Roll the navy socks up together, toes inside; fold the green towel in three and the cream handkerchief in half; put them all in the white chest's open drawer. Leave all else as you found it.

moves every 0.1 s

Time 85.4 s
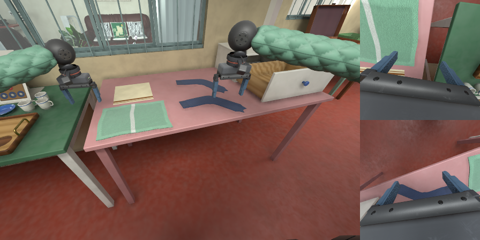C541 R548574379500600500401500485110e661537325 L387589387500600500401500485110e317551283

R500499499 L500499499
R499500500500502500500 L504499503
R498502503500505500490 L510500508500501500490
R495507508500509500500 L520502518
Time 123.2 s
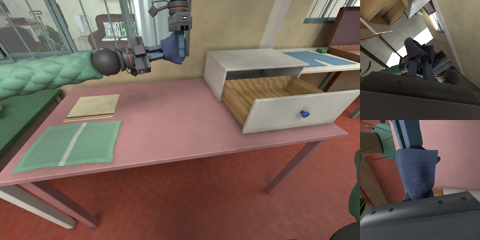C541 R499539393506598484466517592015e608481344 L487532390593491535470427561014e330542302

R530496510e514506497 L500499499501499500493
R530495510e514507497 L501499499500500500493
R528500509500498500500e512510500 L500500500498499500508
R524507508500494500500 L497502504495497500500
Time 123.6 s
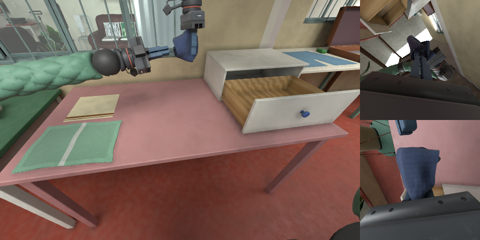C541 R510539397506599484464517592015e615483341 L486533390593491536469427562004e330543302

R518518506500488500500 L493506508490493500500
R510530504500480499500 L489510514484489499500
R504540502500475499500e496523516 L486512518479486499500
R500548501500471499500e494525518 L484515522476484499500
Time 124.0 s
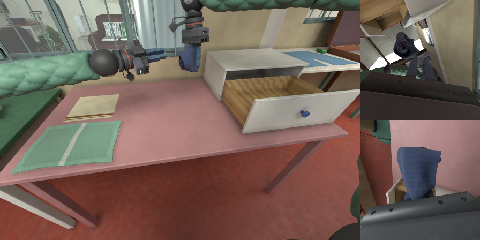C541 R514552399511598486440518578015e618490343 L481537397586501552458444571014e328541300

R499551501500469500500e494528518 L482517521474483499500e502484500
R498552500500468500500e493529519 L481519517474483499500e503485499
R496551500499468500500e490528519 L478522513473482500507e501482498
R492548498499469499500e486525519 L476523508474482500500e501479497
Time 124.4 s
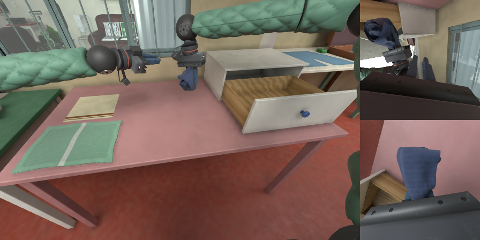C541 R513574399517598491412519544015e617499349 L473546404571522567439473574014e328534299

R488546498500470498500e481524520 L475527503474482501516e501480497
R483543497500472497500e475522521 L475528500474482501500
R481541496500473496500e473520520 L475527496474483502500
R480541496499474496500e470519520 L473527492474483502500
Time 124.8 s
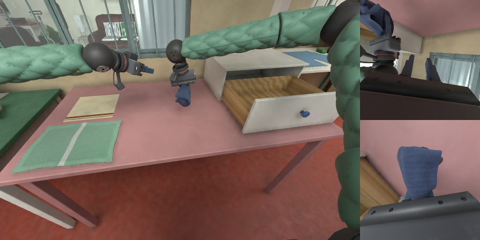C541 R506592398524597499403524506014e609507356 L462558404554548569422498562030e328526296

R481537496500478496500 L472526486474482503510
R482533496500483495500 L472526480474482504500
R485527496500489494500 L473525476474482505510
R487523497500494493500 L472524473474482505500
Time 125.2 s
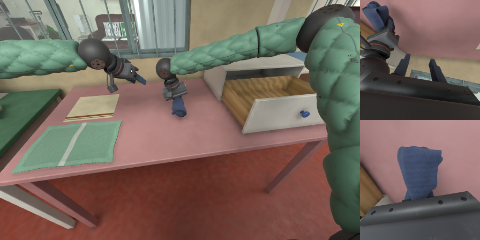C541 R499606397531595504406531486014e599512362 L450569396534574558408512538050e327521294

R488520497501498493500e467508512 L472521470474482506500e503488500
R488519497501499493500 L473518466474483506500e504488500
R489516498502500494500 L473513461474484507500e503489499
R492514498501500495500 L473510456474484509500e503491500
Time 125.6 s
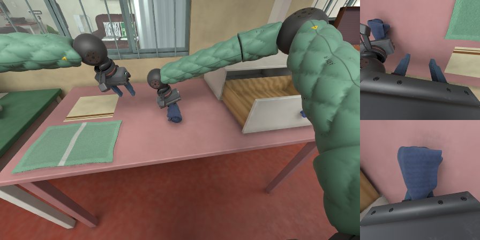C541 R494614397540591506410540486014e587514366 L438577381516593533401513510050e327516291

R495508498501500496510 L474507456475485509500e503489499
R498504498 L477505458476486508500
R500500499500499499537 L481503465480489507500
R501498500 L488502476486492505500
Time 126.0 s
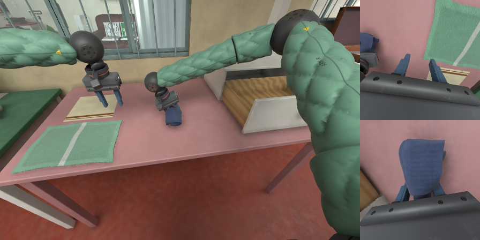C541 R493616396543590506411543486051e582515367 L429579365502600505401502489050e327512289

R499494499500500502524 L493501486492495504500
R498489499499500505500 L498500494
R495483498499500508500
R494474498499500511500
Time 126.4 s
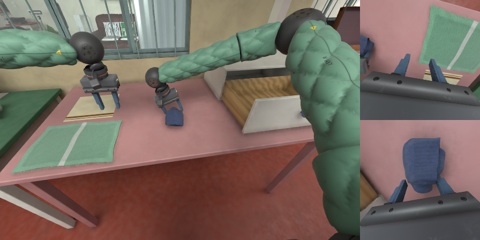C541 R491611396536593505408536485070e586514366 L428580363500600500401500486050e327512288

R493466498498500514500e523498494
R496460498497500516500e530497491
R501454499497500517480e534498489 L501498499
R507453500498500516500e537499487
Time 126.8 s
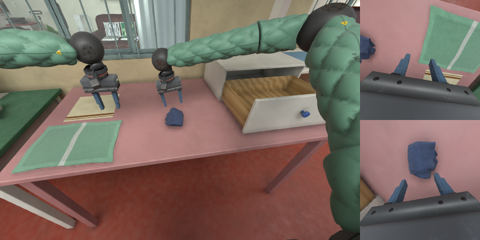C541 R490595396514599502402514484070e599511362 L428580363499600500401500486050e327512289

R509455501498500514500e533500488
R508465500498500510500e524502491
R506478500499500507500e513503495
R503490500
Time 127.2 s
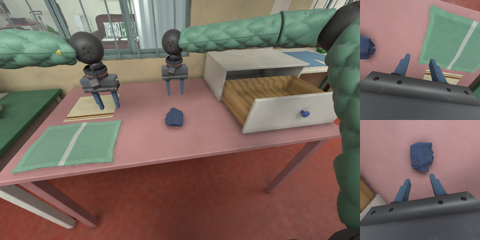C541 R492582396501600500401501484050e610510357 L427580363499600500401500486050e327512288

hold
hold
hold
hold
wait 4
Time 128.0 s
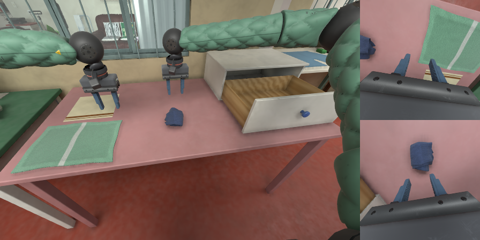C541 R492582397501600500401501484050e611510357 L427580363500600500401500486050e327512288

B501503503
B502512512
B504525524
L496500499500500499500 B506538536
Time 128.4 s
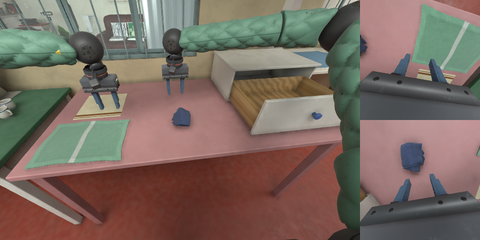C541 R491582397500600500401500484050e612510355 L427579363499600500401499487050e327512290

B507548545
B508554550
B508554551
B507551550
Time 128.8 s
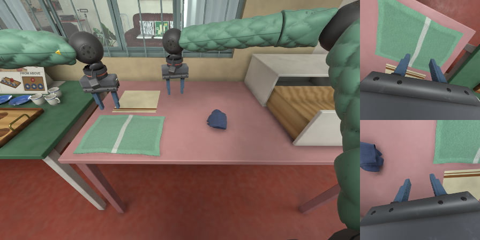C541 R492582396501600500401501484050e617510354 L428580363500600500401500487050e332512291

B506545544
B505533532
B504520520
hold
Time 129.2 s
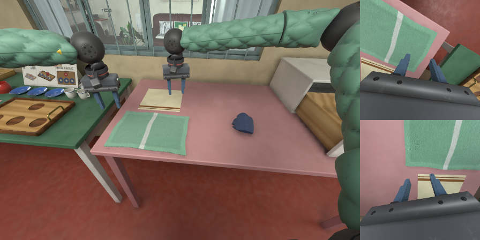C541 R494582397501600500401501484050e615510356 L429580363500600500401500487050e330511290

L504498500
hold
hold
hold
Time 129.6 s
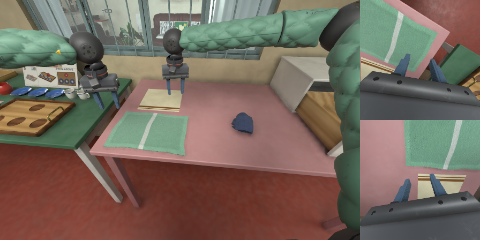C541 R492582396501600500401501484050e611510356 L427579363500600500401500487050e326512288

hold
hold
hold
R503501498500501500500 L509500497500501500500
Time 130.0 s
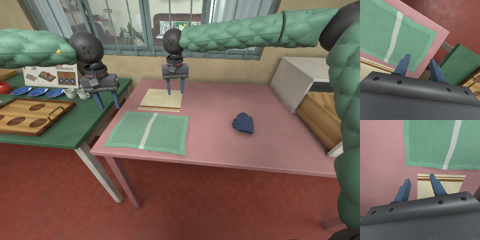C541 R492582397501600500401501484050e611510357 L428580363500600500401500487050e327512288

R504503498500502500500 L516503494500502500500
R506506497500503500500 L529508491500503500500
R509509496500505501500 L541511488500504500500e522497530
R511513495500506501500 L552514484500506500500e530497538
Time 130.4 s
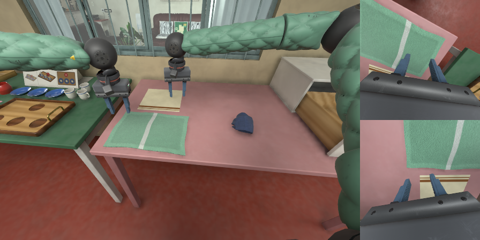C541 R495586396500600500401500490050e613511356 L441584360500600500400500491050e332511295

R513514495500507500500 L560516482500507500500e535497543
R513515494500507500500 L565518480500507500500e542499548
R513516494500508500500 L566518481500507500500e546500549
R513516494500508500500 L564518481500507500500e548502547
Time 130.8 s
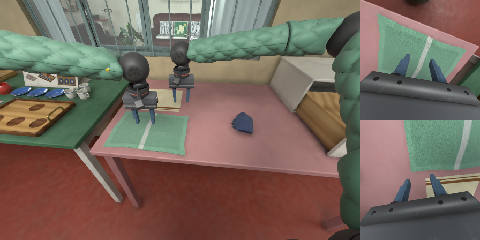C541 R500593393501600500400501501050e617514355 L466592352499600500400499502050e347508313

R512515494500508500500 L564518480500507499500e553505546
R512516494500507501500 L561518481500507499500e552506542
R511518494501507501500 L557519482500506499500
R509521495501505500500 L547522485500505500500
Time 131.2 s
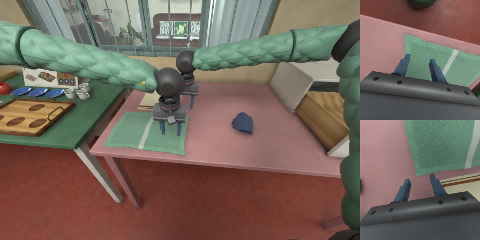C541 R504600391500600500401499511050e621517353 L491600345499600500401499511050e369509330

R506523497500504500500 L535524489500504500500
R503524498e497513505 L520525493
R501522498500502500500 L510523496501501499500
R499516498 L502517498
